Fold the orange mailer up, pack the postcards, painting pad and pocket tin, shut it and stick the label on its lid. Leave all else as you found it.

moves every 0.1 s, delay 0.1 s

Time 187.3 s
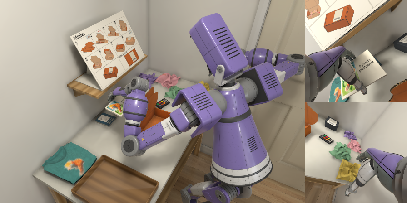C539 R609718576501600500429500570096t515487623i521606624m504606625r487607622e691660521 L458705500486599507587516453096t516512623i521399624m504398625r488398622e479710424

L539487526e473449519
L541494522e475443517
L542498521501500499500e481443522
L544500520501500500500e488445530
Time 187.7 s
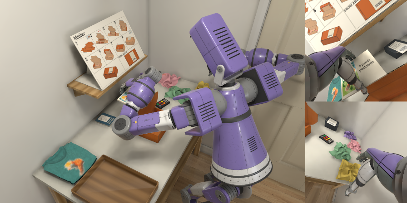C539 R609718576501600501429500570096t515487623i521606624m504606625r487607622e691659521 L475701510485599507587516453096t516512623i521399624m504398625r488398622e469691435

L546500520t500464504i499523502e495445538
L550501516501500500500e502444544
L551503504502500502500e508445542
L550507492502500503500e516445541
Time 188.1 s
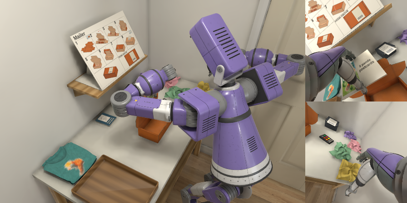C539 R609718576501600500429500570096t515487623i521606624m504606625r487607622e691660521 L494701517484598508587518454096t516512623i521399624m504398625r488398622e466669451

L545514485502500504500e521452541
L536523485502500504500e525466541
L521538490502500504500e524482537
L507548497502500503500t499464504r501504500e521498531
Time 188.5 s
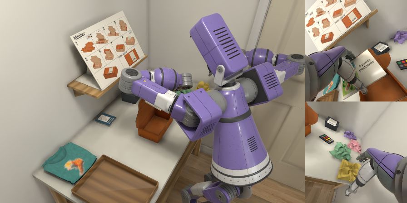C539 R610718576501600500429500570096t515487623i521606624m504606625r487607622e691660521 L511708512477597512585526455096t516512623i521399624m504398625r488399622e475650468

L499555500501500503500e515519526
L498557501501500503500e510536521
L497555501502500504500e506546514
L496551502502501504500e507542510
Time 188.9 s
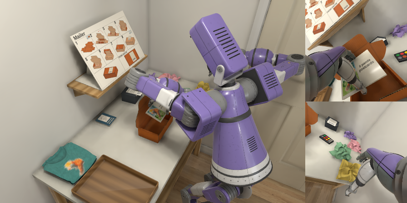C539 R609717576501600501429500570096t515487623i521606624m504606625r487607622e691660521 L511731512472595514584532456096t515512623i521399624m504398625r488399621e482656480

L494542503e505531505
L493533503501500501500
L494527503500500498500r500505501e497521493
L496525502499500496500e493521487
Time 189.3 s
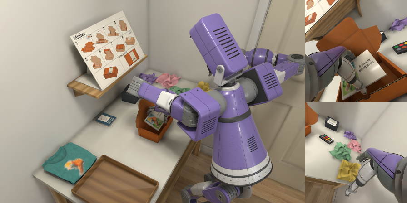C539 R610718576501600500429500570096t515487623i521606624m504606625r487607622e691660521 L508748513469594516583535456096t515512623i521399624m504398625r488399621e484670482

L497524501497500494500e491520484
L498523501496500493500e491519483
L499521501497500493500e492517484
L499518500498500494500e494513487
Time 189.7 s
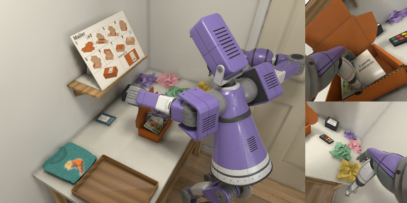C539 R609718576501600500429500570096t515487623i521606624m504606625r487607622e691659521 L507758514477597511585526455096t515512623i521399624m504398625r488399622e481679477

L499518500498500495500e495514487
L499516500497500495500e496514487
L499510500
hold
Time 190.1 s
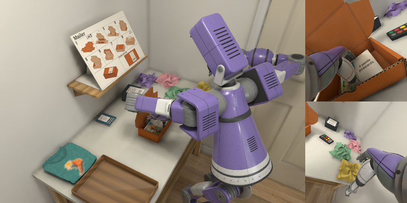C539 R610718576501600501429500570096t515487623i521606624m504606625r487607622e691659521 L507765514484598508587518454096t515511623i521399624m504398625r488399621e479684471

L500502500
hold
Lt500477504i500515502m500504500r500503501
Lt500495502i500504501m500501500r500501500
Lt500501500i500499500m500499500r500499500
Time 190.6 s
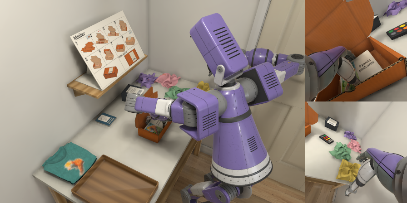C539 R610718576501600500429500570096t515487623i521606624m504606625r487607622e691659521 L507765514484598508587518454096t515511623i521399624m504398625r488399621e478685471

Lt500502499i500499500m500498500r500499500
Lt500503498i500499500m500498500r500498500
Lt500505498i500499500m500497500r500498500
Lt500507497i500498501m500495499r500497500
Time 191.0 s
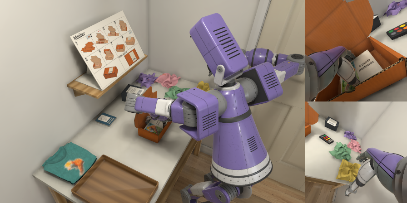C539 R609718576501600500429500570096t515487623i521606624m504606625r487607622e691659521 L507766514484598508587518454096t515512623i521396623m504397626r488397621e478685471

Lt500507496i500498500r500497500
Lt500507496m500494498
Lt501508496m500493498
Lt499509496i500497499m500495498r500498499
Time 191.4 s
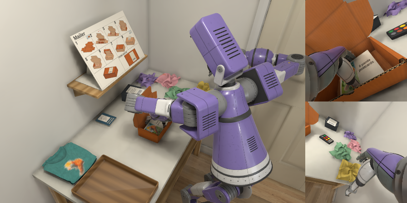C539 R609718576501600500429500570096t515487623i521606624m504606625r487607622e691659521 L507766514484598508587518454096t515513622i521395624m504396626r488393621e478685471

Lt501501499i500503501m500501500r500504500
Lt501489502i500510502m500505500r500506501
L501500500500500500500t502485503i500512503m500507500
L501499500501500502500t502491502i500506502m500504500
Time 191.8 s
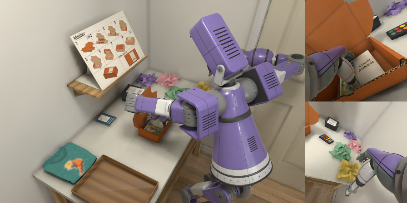C539 R609718576501600501429500570096t515487623i521606624m504606625r487607622e691659521 L507765514484598508587518454096t514511622i521396624m504397626r488396621e478685471

L501498500503500505500t501497500i500502501m500502500
L501496499504500506500t499501499i500499500m500501500
L501495499504500506500t498504498i500498499m500499499r499500500
L501496500503500506500t499505498i500497499m500497499
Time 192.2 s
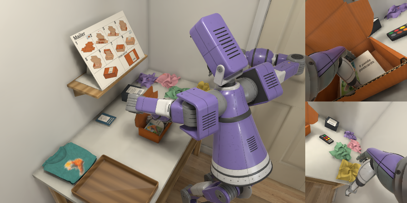C539 R609718576501600500429500570096t515487623i521606624m504606625r487607622e691659521 L507765514478597512586525455096t516513621i521397625m504399626r488398622e480687472

L501497500503500506500t500506498m500496499
L501498500t501506498
Li500496499r501500500
Lt500506497m500495499
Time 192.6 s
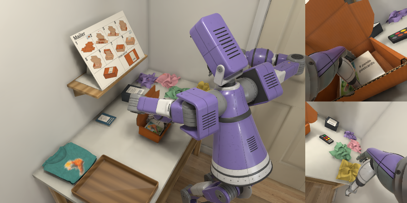C539 R610718576501600500429500570096t515487623i521606624m504606625r487607622e691659521 L507763514471595515584533456096t515515621i521397625m504399626r487398622e482689474

hold
hold
Lt501507497i500495498
Lt501503499i500497499m500496499
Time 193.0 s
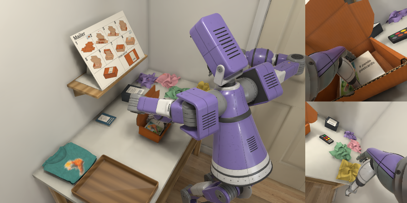C539 R609718576501600501429500570096t515487623i521606624m504606625r487607622e691659521 L507763514471595515584533456096t514515621i521397625m504399627r488398622e482689474

L500499500500500501500t501493502i500501500m500498499r500501500
Lt500482504i500507501m500502499r500503501
L501499499501500501500t500477504i500511502m500505500r500504501
L501499499501500502500t500479503i500509502
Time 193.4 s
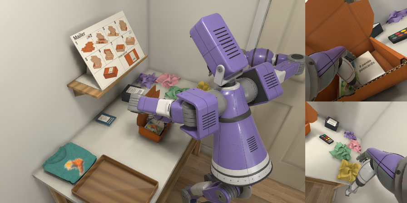C539 R609718576501600500429500570096t515487623i521606624m504606625r487607622e691659521 L507763514471594515583533456096t515513622i521398625m504398626r488398622e482689474

Lt500474503i500513503m500510499
L500500500500500501500
hold
hold
